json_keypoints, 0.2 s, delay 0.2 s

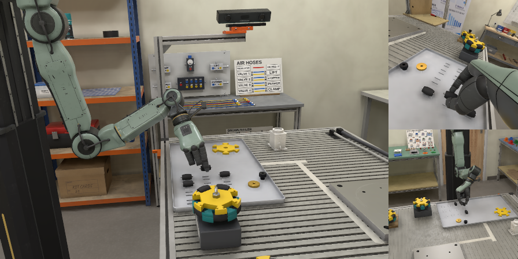R 559 48 56, 29 9 -95, 27 -96 -1, 5, tips 19 38 148, 21 73 150, 8 52 80, -14 49 71. Base. Camera 687 -980 517, -15 94 -30, 99 14 -4
{"arm": {"points": [523.3, 37.1, 170.6, 555.3, 60.0, 56.5, 562.0, 35.9, 56.3], "thumb": [19.1, 38.4, 148.3], "index": [21.5, 73.4, 150.2], "middle": [8.5, 51.8, 79.9], "ring": [-13.7, 49.4, 71.2]}, "base": [0.0, 0.0, 0.000]}

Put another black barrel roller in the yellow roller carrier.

{"arm": {"points": [557.6, -29.3, 231.5, 573.1, 6.4, 117.6, 583.6, -10.4, 115.5], "thumb": [20.4, 49.8, 145.3], "index": [23.0, 62.6, 147.1], "middle": [8.5, 52.8, 76.1], "ring": [-13.7, 50.6, 67.6]}}
